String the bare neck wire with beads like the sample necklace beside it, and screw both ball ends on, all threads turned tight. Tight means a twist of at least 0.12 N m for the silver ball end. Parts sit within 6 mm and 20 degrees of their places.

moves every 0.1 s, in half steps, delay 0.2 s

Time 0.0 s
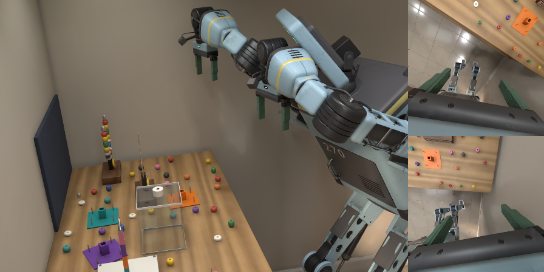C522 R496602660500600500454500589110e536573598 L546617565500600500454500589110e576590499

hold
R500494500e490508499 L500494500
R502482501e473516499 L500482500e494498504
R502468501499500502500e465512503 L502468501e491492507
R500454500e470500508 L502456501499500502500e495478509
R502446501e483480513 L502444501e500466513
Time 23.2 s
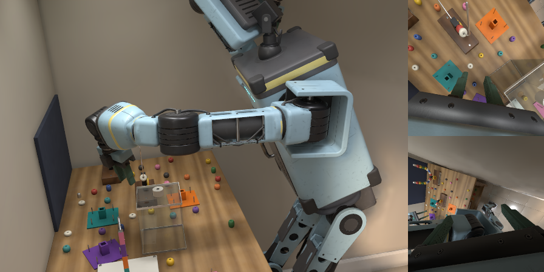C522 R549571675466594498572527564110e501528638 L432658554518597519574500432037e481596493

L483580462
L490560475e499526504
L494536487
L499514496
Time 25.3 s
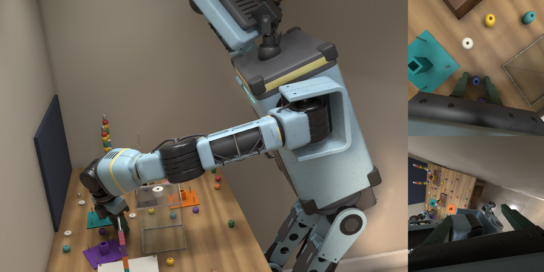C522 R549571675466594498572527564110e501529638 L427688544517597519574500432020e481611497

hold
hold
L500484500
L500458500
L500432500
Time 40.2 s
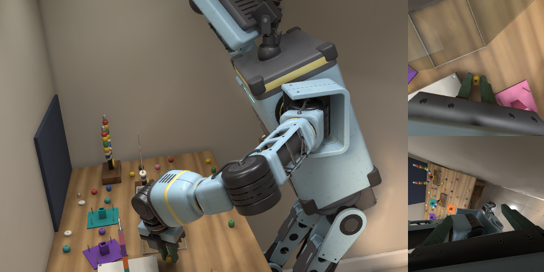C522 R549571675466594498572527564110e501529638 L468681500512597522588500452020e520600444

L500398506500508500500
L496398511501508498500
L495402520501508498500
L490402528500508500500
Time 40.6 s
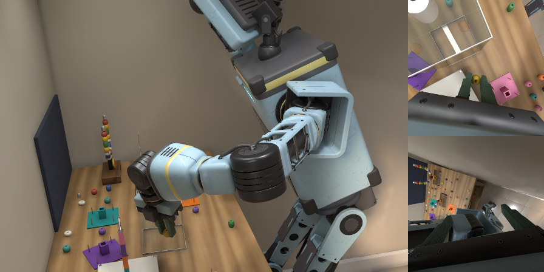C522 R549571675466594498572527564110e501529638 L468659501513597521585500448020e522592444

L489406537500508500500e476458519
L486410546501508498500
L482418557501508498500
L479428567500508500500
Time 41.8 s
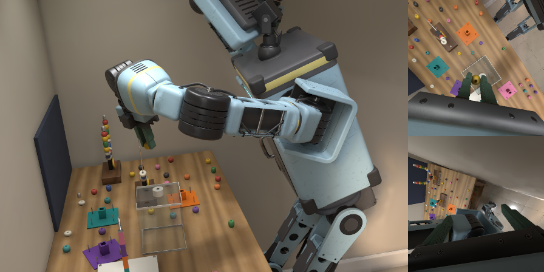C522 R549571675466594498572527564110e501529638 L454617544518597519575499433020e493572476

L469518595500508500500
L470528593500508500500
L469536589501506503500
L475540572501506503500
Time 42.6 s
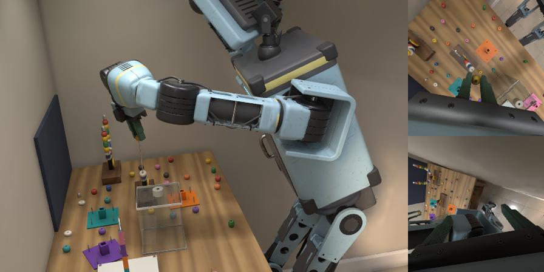C522 R549571675466594498572527564110e501529638 L443629579519597517568500427020e481578508

hold
hold
L500508500
L498516499
L498522499
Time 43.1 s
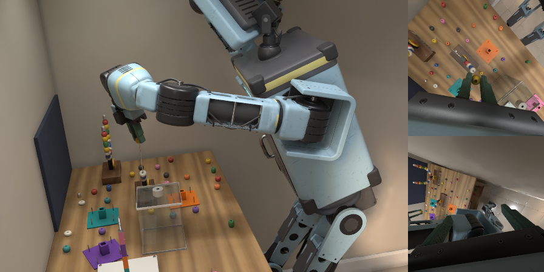C522 R549571675466594498572527564110e501529638 L443630579519597517568500426020e480579508

L500524500
L500528500
L500528500
L500518500
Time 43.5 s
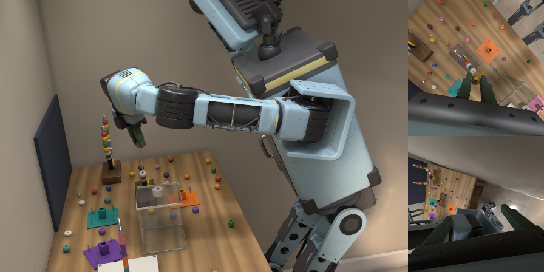C522 R549571675466594498572527564110e501529638 L443635579519597517568500426020e480582508

L500506500
hold
hold
L500500500500500500517
hold
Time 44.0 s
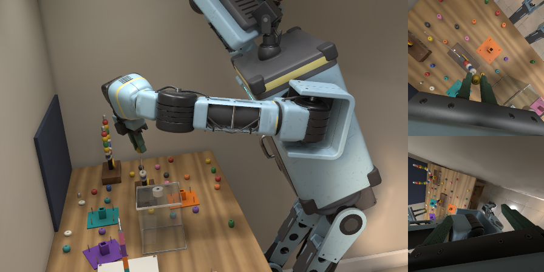C522 R549571675466594498572527564110e501529638 L443638579519597517568500426020e480583508

hold
hold
L504488499500506500500
L516468503500516500500
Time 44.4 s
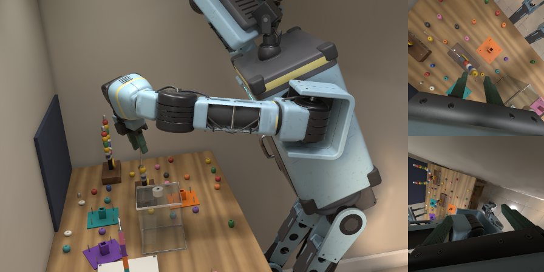C522 R549571675466594498572527564110e501529638 L443638579519597517568500426037e480583508

L540468506500526500500
L575490505500534500500
L592514496500536500500e505494466
L592532485500536500500e507498462
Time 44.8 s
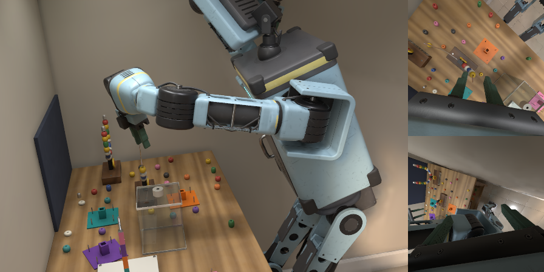C522 R549571675466594498572527564110e501529638 L449633579521597514556500417037e480580505

L588546478500538500500e504514463
L583554474501538498500e503522467
L578562470499536497500
L573562466500536500500
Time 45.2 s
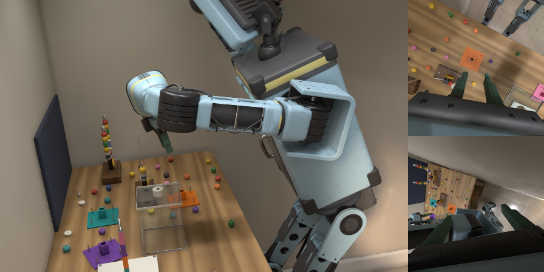C522 R549571675466594498572527564110e501529638 L470641576524597508530500405037e482582497

L570564463500538500500
L569564458498538499500
L566564455500538500500
L563564452501536498500
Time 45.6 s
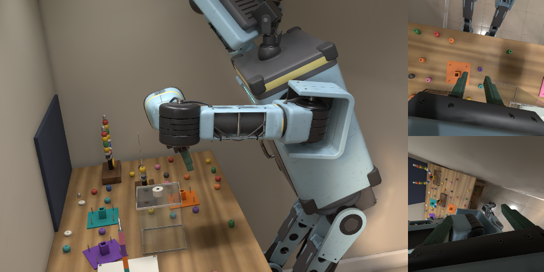C522 R549571675466594498572527564110e501529638 L486655568525597501502500400037e482588491

L563564448498536499500
L560562444498538499500
L557556439500538500500
L553550432500536500500e518518462
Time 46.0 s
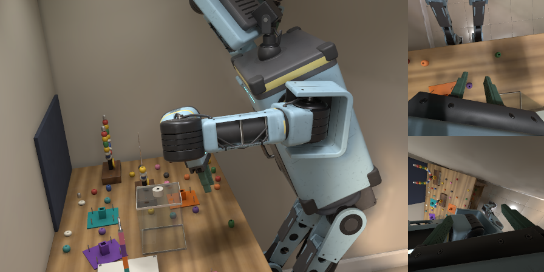C522 R549571675466594498572527564110e501529638 L500669557525597493474500403037e484596485

L544540433500532500500e519510464
L531526447500524500500
L517514468498514499500
L506504487498506499500
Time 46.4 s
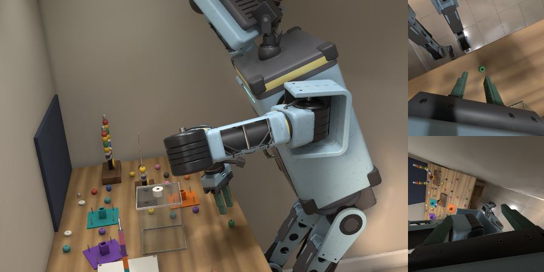C522 R549571675466594498572527564110e501529638 L511679543522597488450500413037e488599477

hold
hold
hold
L498516499
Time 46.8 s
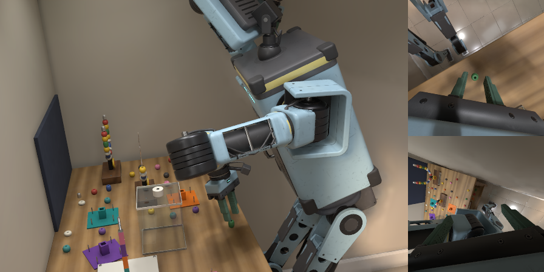C522 R549571675466594498572527564110e501529638 L512680540522597486446500416037e489599476

L497532501
L499536502
L500530500
L501518498
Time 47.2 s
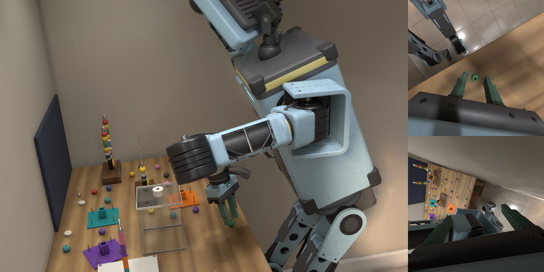C522 R549571675466594498572527564110e501529638 L512685540522597486446500416037e488603477

hold
hold
L501500503500500500463
hold
L500500500
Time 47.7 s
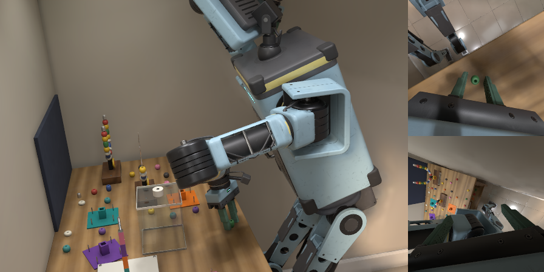C522 R549571675466594498572527564110e501529638 L512688540522597486446500416037e488605477

hold
L500494500500498500500
L503472510500490500500
L503446522500480500500
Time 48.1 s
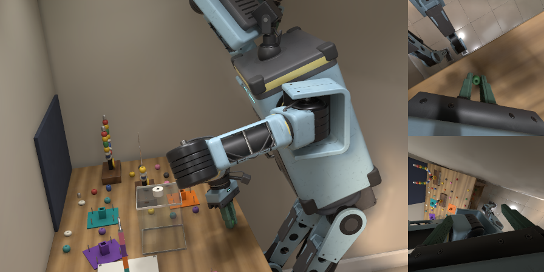C522 R549571675466594498572527564110e501529638 L512688540522597486446500416017e488604477

L495426539500470500500e492458512
L486414552500464500500e488452523
L471412558500464500500e488452523
L459418556503464499500e493454521
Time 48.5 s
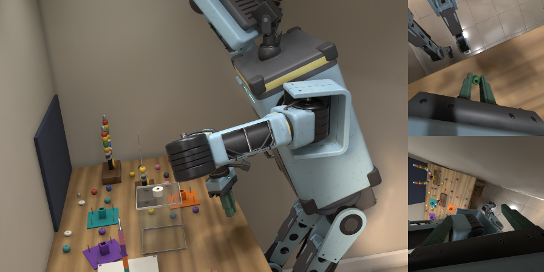C522 R549571675466594498572527564110e501529638 L511675546524597490462500407017e487596480

L446422553503462499500
L438426550500462500500
L432432549500462500500
L427436547500462500500
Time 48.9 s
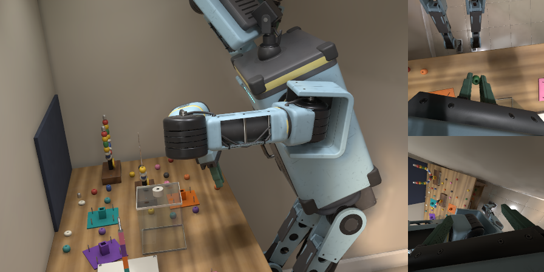C522 R549571675466594498572527564110e501529638 L501657558526597498490500401017e485587484

L421440545500464500500
L418444541502464501500
L415448538502462501500
L409452536500462500500
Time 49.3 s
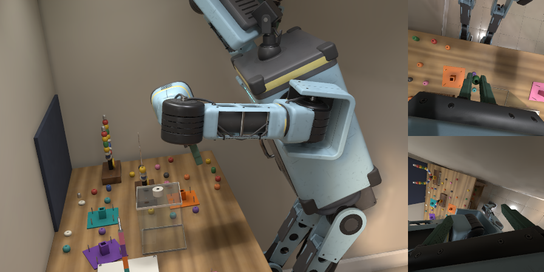C522 R549571675466594498572527564110e501529638 L485643569526597504518500402017e484581491

L404458532500464500500
L402466527499464502500
L398474520499462502500
L399482511499464502500
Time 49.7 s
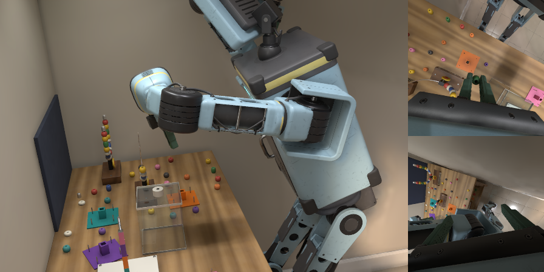C522 R549571675466594498572527564110e501529638 L464632576524596512545500411017e482578500

L416494503502472501500
L442502497501480503500
L472504495499490502500
L492502497
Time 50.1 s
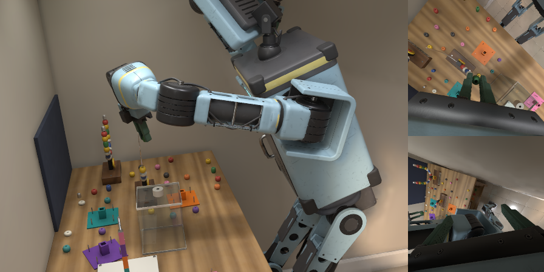C522 R549571675466594498572527564110e501529638 L445629579520596517565500424017e481579507

hold
hold
L500510500
L500518500500498500500
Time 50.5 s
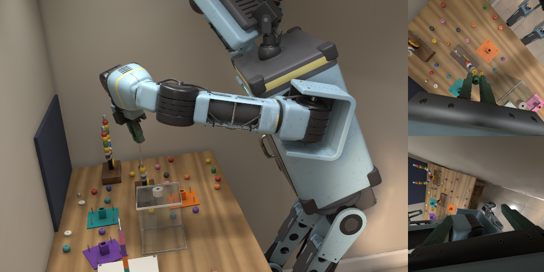C522 R549571675466594498572527564110e501529638 L443630578519597517567500426017e480579508

L500522500
L498524499
L498532499
L500536500
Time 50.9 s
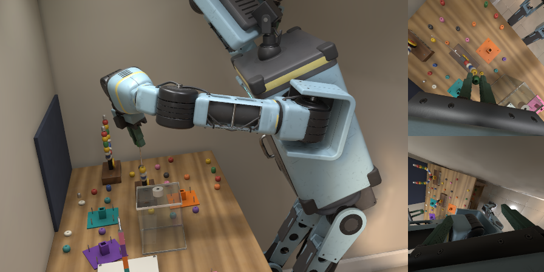C522 R549571675466594498572527564110e501529638 L443634578519597518568500427017e480581507

L500524500
hold
L500500500
hold
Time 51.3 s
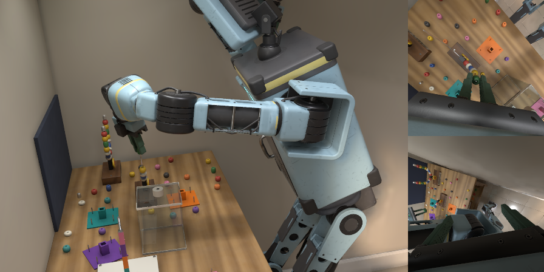C522 R549571675466594498572527564110e501529638 L443639578519597518568500427017e480583507

L500500500500500500520
hold
hold
hold
L502496501
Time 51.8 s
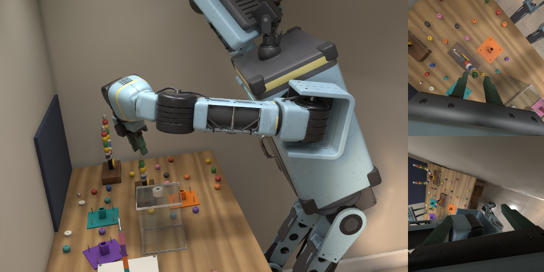C522 R549571675466594498572527564110e501529638 L443639578519597518568500426037e480583507

L507476505
L519458511
L548474525e505472498
L574504538
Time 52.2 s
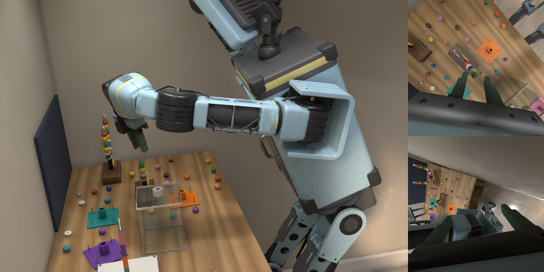C522 R549571675466594498572527564110e501529638 L444634580519597518568500427037e480581507

L581532541
L577548540
L573558540
L571558539
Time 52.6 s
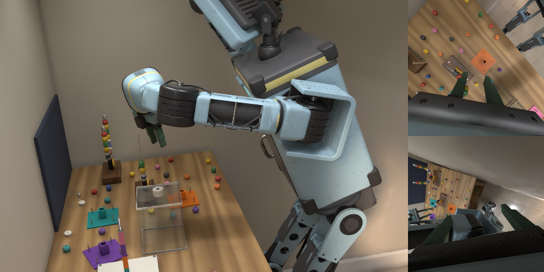C522 R549571675466594498572527564110e501529638 L461640588518597518568500427037e480580506

L557544530
L540528520
L520514509
hold
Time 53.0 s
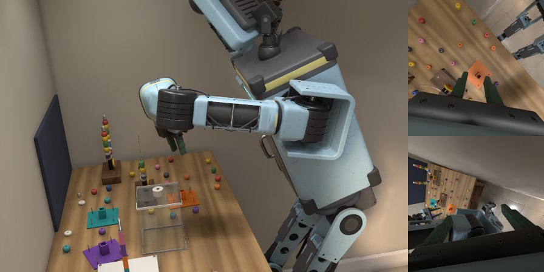C522 R549571675466594498572527564110e501529638 L474649595519597518568500427037e479583510

hold
hold
B499500493
B499501482
B498501469
